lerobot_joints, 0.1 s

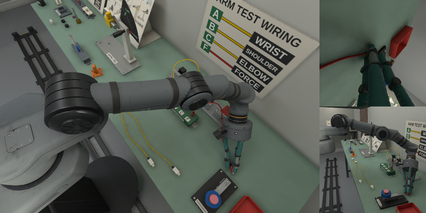R joints 10 15 97 29 -72 88 -51, 530 -395 22, -44 -56 -70, 46 -81 35, 22. Torso joints 810. Base. Camera 231 -270 706, 33 36 -87, 75 -67 1
{"j1.pos": 9.5, "j2.pos": 15.1, "j3.pos": 97.0, "j4.pos": 29.0, "j5.pos": -71.7, "j6.pos": 88.0, "j7.pos": -50.8, "grip.pos": 18, "t1.pos": 810.2, "forward.pos": 0.0, "left.pos": 0.0, "turn_left.pos": 0.0}

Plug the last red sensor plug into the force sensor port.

{"j1.pos": 11.7, "j2.pos": 12.4, "j3.pos": 98.8, "j4.pos": 26.3, "j5.pos": -71.5, "j6.pos": 88.8, "j7.pos": -51.6, "grip.pos": 18, "t1.pos": 810.1, "forward.pos": 0.0, "left.pos": 0.2, "turn_left.pos": 0.0}
